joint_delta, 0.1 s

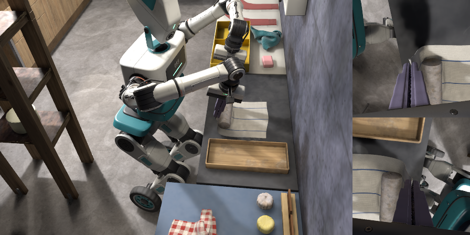R joints 135 37 -119 85 -41 102 121, 406 -204 983, -27 10 -96, -94 -22 25, 2. L joints 124 16 -96 87 138 -88 -4, 363 -22 983, -21 -21 -96, 94 23 -25, 2. Torso joints 196. Base. Camera 735 -1138 1915, -35 64 -69, 91 40 -10

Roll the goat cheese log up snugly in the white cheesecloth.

R445430495382497528456498 L461487488418492464441498 B500500500
